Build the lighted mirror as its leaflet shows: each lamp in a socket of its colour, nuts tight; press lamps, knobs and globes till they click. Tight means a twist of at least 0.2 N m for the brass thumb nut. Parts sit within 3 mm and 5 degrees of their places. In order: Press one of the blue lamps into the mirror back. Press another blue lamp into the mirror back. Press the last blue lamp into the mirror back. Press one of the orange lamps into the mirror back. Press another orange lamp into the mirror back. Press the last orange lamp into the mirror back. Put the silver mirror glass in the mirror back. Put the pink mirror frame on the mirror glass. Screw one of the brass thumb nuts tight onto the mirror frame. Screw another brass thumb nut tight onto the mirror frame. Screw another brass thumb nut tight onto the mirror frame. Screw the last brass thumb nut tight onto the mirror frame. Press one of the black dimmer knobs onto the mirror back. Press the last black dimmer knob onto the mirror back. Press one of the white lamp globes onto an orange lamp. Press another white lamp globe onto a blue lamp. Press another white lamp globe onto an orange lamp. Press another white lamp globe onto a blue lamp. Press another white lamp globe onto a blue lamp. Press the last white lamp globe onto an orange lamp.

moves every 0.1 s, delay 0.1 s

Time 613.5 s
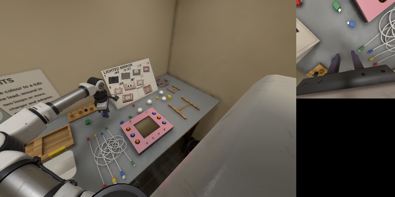C540 R432633364499600500530500405035e406569278 E462540

R465501536501443500500
R465502535501443500500
R466501535501444500500
R470501531501450501500
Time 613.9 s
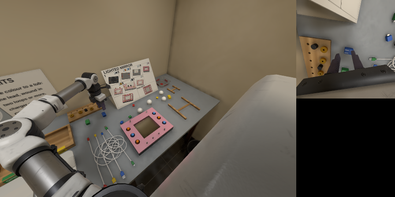C540 R418633379500600499591499458035e411570290 E462540

R475501527501458501500
R482504519501470501500
R488506513501480500500
R494508507500490500500
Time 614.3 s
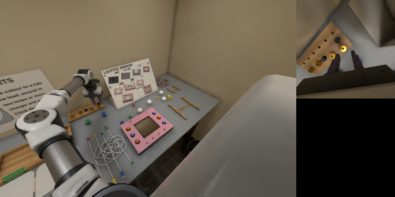C540 R407634390500600500598500517035e418572301 E462540

R498508503500496500500
R500506500
hold
hold
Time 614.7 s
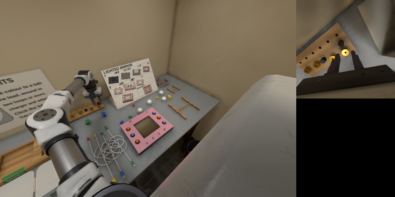C540 R406637392500600500596500527035e419574303 E462540

hold
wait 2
R500506500
R501512499
R501516499
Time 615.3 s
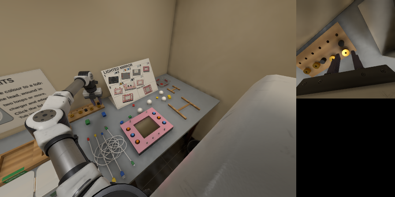C540 R406638392500600500596500527035e419574303 E462540

R500515500500500500482
R500510500
R500504500
hold
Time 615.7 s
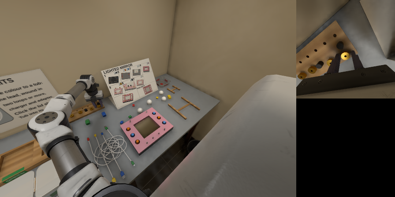C540 R406643392500600500596500527035e419577303 E462540

R500500500
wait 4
R500500500500500500490
R500499500
R500493500
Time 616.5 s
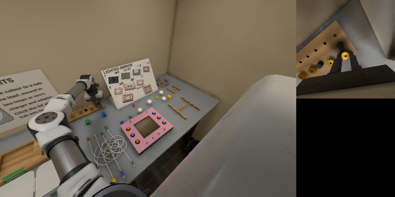C540 R406643392500600500596500527023e419577303 E462540

R500485500
R501475499
R505469498500497500500
R514474492500490500500
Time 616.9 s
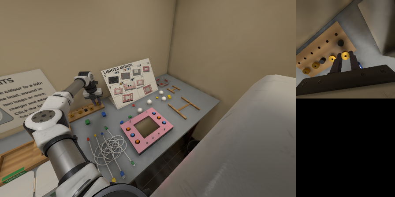C540 R406636391500600500596500527023e419575302 E462540

R525484485500482500500
R537493478500473500500
R547497473500467500500
R554499469500463499500
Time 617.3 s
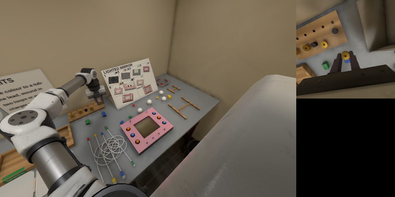C540 R418630385499600500584501554023e415567296 E462540

R556499467500461499500
R556498466500460499500
R557498467500460499500
R557499467500460499500e500487491
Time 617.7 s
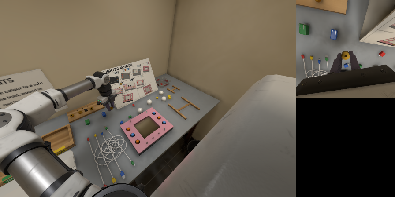C540 R441630371499600500543500590023e412559287 E462540

R556499467500460499500e499496495
R552499470500463499500e501495499
R546499474500468499500e505490502
R536500479500475499500e503498504
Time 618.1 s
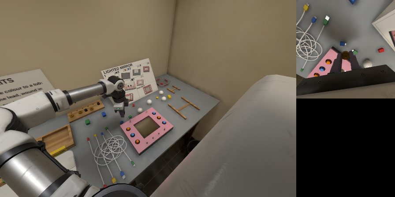C540 R463629358499600500490499600023e412555284 E462540

R526501485500482499500e499508504
R513504493499490499500e498510504
R505507498e499507503
R501505500e500503502
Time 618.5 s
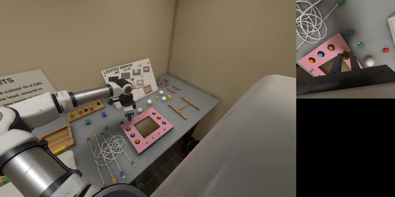C540 R472630352500600500469500595023e412556285 E462540

Re499501500
hold
hold
R499505500
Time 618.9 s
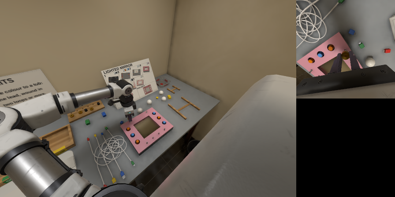C540 R472631352500600500469500595023e412557286 E462540

R499510500
R499513500501500500500
R500512500
R500509499
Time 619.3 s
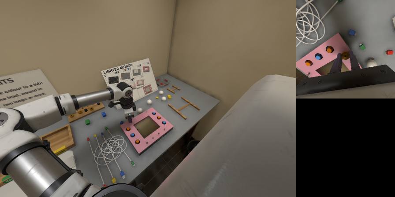C540 R471635352500600500469500595023e412558286 E462540

R499512499
hold
R500510500
hold
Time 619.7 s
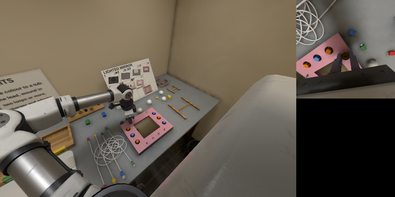C540 R472637352501600501469500595023e412559286 E462540

hold
R498500500500519501500
R498500500500539501500
R498501500500554501500
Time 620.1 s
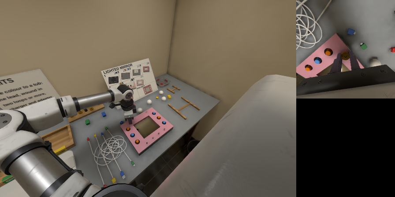C540 R472638352500600500486500599023e412560287 E462540

R498501500500559501500
R498501500500562501500e497513500
R498501501500563501500
R498501501500563501500
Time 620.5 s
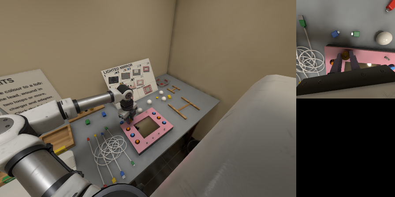C540 R472638352501600500564500577023e410564287 E462540

R498501501500563501500
R498501501500563501500
R499501501501563501500
R499501501501563501500
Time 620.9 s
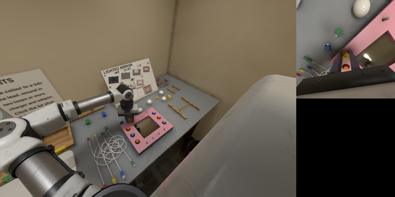C540 R471638352501600500600499499023e410568287 E462540

R499501501500563501500
R499501501500563501500
R500501501500563501500e499509501
R500501501500563501500
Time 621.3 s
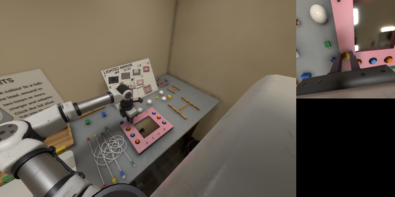C540 R471638352500600500562500421023e409571287 E462540

R500501501500563501500
R500501501500563501500
R500501500500564500500
R500501500500564500500
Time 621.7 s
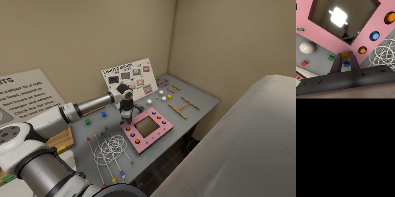C540 R471637352500600500478500402023e409574287 E462540

R500501500500563501500
R500501500500563501500
R500501499500563501500e499508500
R500501499500563501500
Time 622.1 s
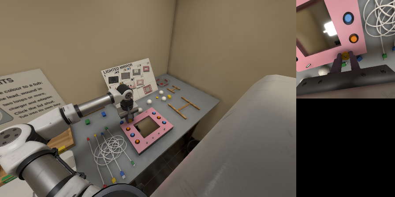C540 R471637352500600500410500456023e409575287 E462540

R500501499499561501500
R499501499499551501500
R499501499499537501514
R499501499500517501509
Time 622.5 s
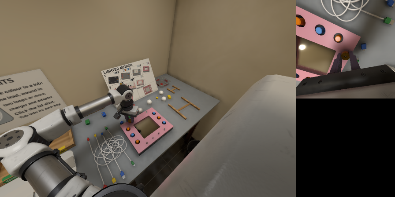C540 R471638352500600500405500532023e408578287 E462540

R499501499500497501500
R499501499500471500500
R500500500500450500500
R500500500500440500500
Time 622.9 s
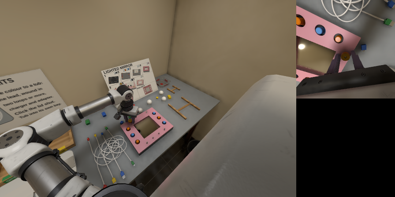C540 R471638352500600501401500515032e408578287 E462540

R500499500500438500500e500497500
R499499500500438499500
R499500500500438499500
R500500500500437500500
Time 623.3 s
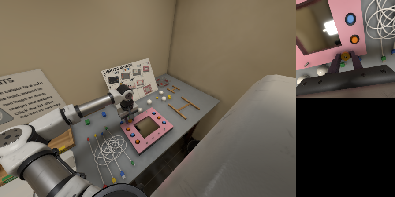C540 R471638352500600500426500433032e409576287 E462540

R501500500500437500500
R500500500501438499500
R500500500501438499500
R500500500500438500500e500497500
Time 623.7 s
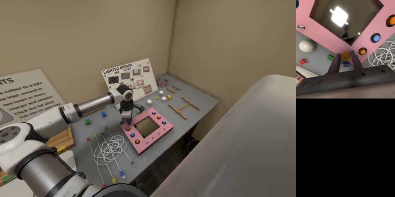C540 R471638352500600500505500400032e409574287 E462540

R500500501500438500500
R500500501501438499500
R500500500501437499500
R500500499500437500500
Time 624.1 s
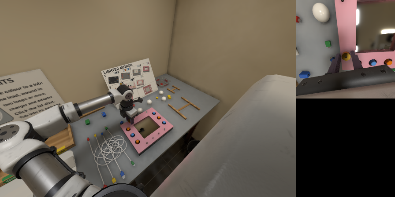C540 R471638352500600501581500441032e409572287 E462540

R500500500500438500500
R500500500500438499500
R500500500501438499500
R500500500500438500500
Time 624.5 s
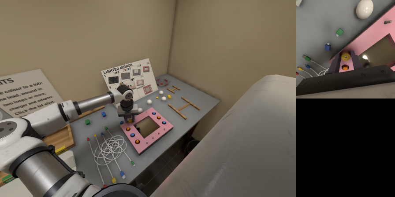C540 R471638352500600500597500526032e410568287 E462540

R500500500500438500500
R500500500500437500500
R500500500501437499500e501492498
R500499500501438499500
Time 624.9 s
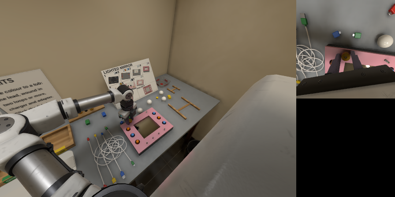C540 R471638352500600500540500592032e411564287 E462540

R500500500500442500485
R500500500500459500500
R500500500500478500500
R500500500500492500500
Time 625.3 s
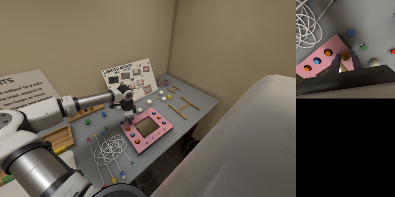C540 R471638352500600500472500596028e412560287 E462540

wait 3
R500500501500500500490
hold
hold
R500500501500519500500
